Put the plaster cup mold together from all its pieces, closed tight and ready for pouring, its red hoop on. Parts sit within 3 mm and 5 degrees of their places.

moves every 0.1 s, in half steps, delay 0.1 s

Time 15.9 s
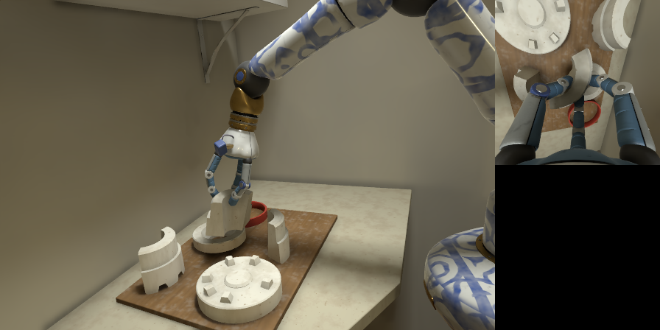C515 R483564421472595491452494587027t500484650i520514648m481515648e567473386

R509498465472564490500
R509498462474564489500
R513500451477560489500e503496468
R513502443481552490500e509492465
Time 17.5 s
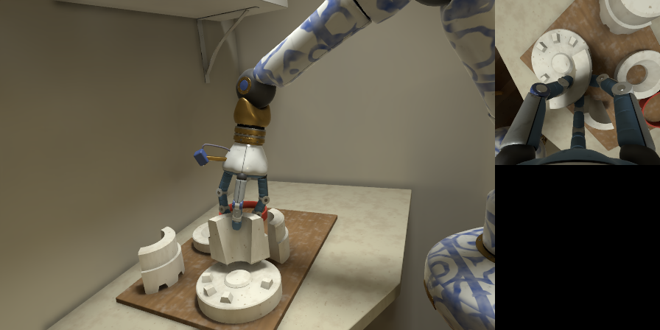C515 R488569400477596485512518598027t500484650i520515648m481515648e568471376

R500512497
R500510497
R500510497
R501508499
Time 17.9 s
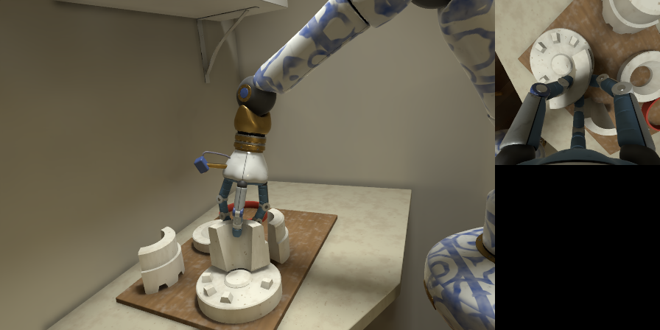C515 R488571400477596485512518598027t500484650i520515648m481515648e568471376

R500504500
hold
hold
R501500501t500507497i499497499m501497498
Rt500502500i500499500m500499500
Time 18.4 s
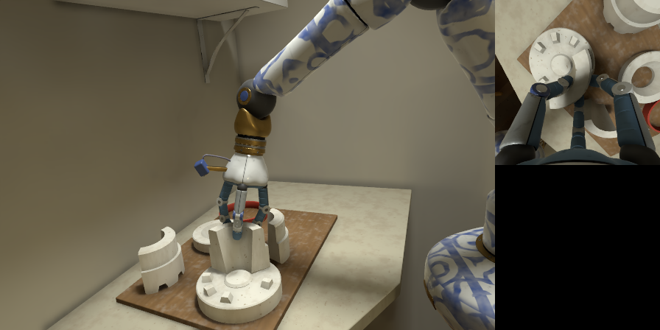C515 R488572400477596485512518598028t500483650i520515648m480515648e567472376

Rt500499500i501500500m499500500
Ri501500500m499500500
Rt500499499i502500500m498500500
Rt500499499i502500500m498501500
Rt500495498i505501499m495501499
Rt500487498i509503499m492502499
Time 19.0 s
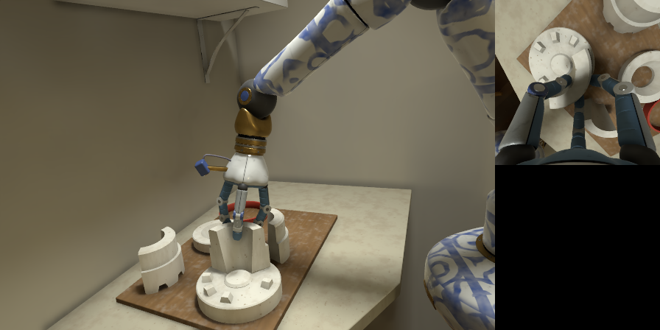C515 R488572400477596485512518598033t500481650i522516648m478516649e567472376

Rt500485498i512505499m489503499
Rt500485499i514506500m487505499
Rt500489499i511505500m490505499
Ri506502499m495502499
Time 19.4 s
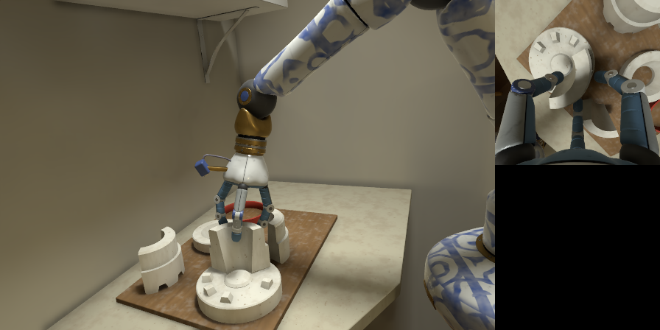C515 R488572400477596485512518598063t500463647i536521647m466520647e567472376

R500490500i501500500m499500500
R501472499i498499500m501499500
R501454499i497498500
R499442501499504499500m501499500
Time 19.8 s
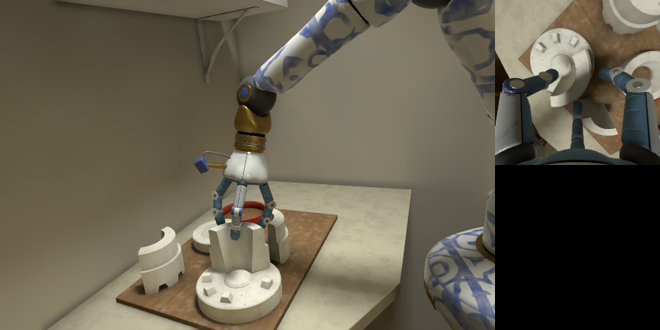C515 R488570400477596485512518598069t500459647i538522647m463521647e568471376

R491444502496514498500i498499500
R480458505492526497500
R468478507486540494500
R456496510482558492500
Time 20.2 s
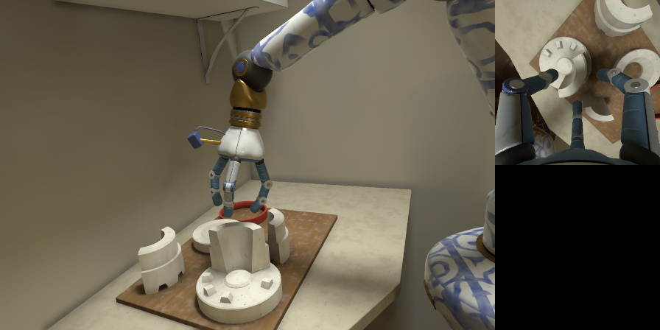C515 R486559400477596485522520595067t500459647i536521647m464521647e570470376

R450508510478570490500
R447514510475576490500
R447516513475578490500
R447516513475578490500
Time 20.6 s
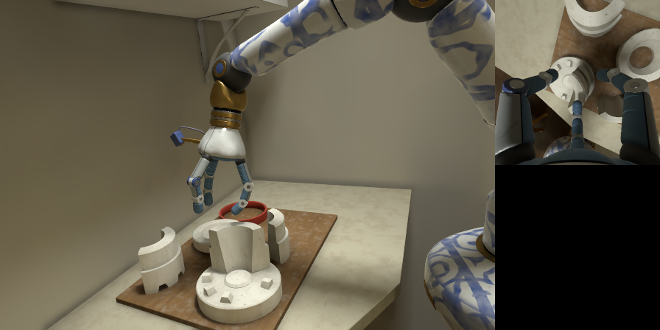C515 R474560402476595481570531564067t500459647i536521647m464521647e558479376

R448514511474578489500
R447514510472576487500
R446516511472576487500
R441518512472576487500
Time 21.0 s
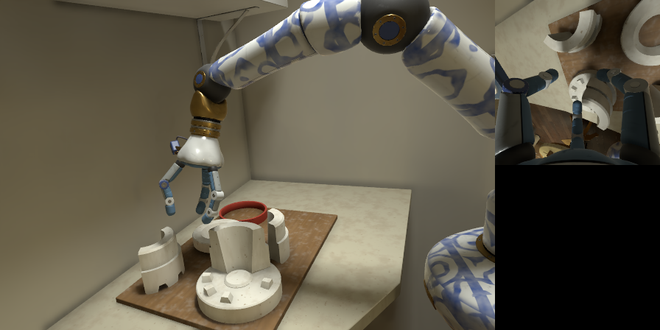C515 R463564405474594478595529510067t500459647i536521647m464521647e548489378

R444516512477566489500
R450514510485542492500
R464510508495522497500
R481504503
